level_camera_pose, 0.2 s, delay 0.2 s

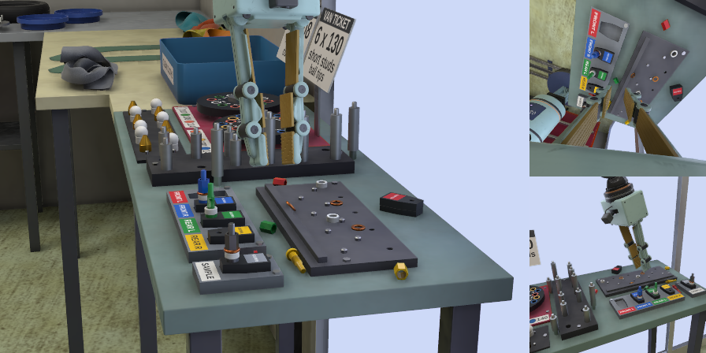R 12 298 1099, 6 95 -29, 90 7 42, 34. Camera 1208, 0 29 96, 100 0 0
R503574525506595471590507542034

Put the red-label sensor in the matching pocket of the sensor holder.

R526581534503599487576506565044
